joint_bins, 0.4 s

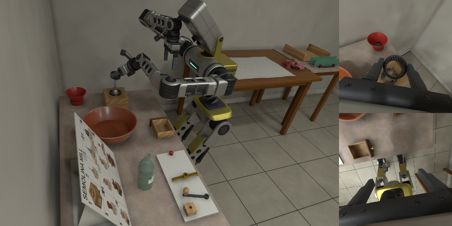R joints 122 31 -74 128 -48 97 -77, 220 -81 314, 0 0 -100, 0 -100 0, 110. L joints 92 5 -89 92 -128 53 54, 495 -181 219, 54 -58 -60, -73 -68 0, 58. Torso joints 355. Base. Camera 751 1068 856, -37 -73 -57, -92 37 12

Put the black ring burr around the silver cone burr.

128 129 128 129 128 128 128 255 104 127 115 125 96 117 140 110 129 128 128 128
